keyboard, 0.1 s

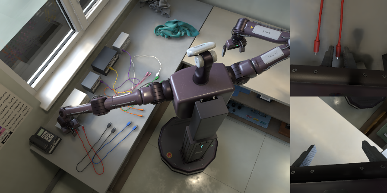R 457 1328 922, 0 100 0, -98 0 -22, 110. L -610 1548 486, 0 100 0, -84 0 -54, 23. Base. Camera 1561, -8 90 42, 100 8 0

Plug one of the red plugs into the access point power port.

L> x23
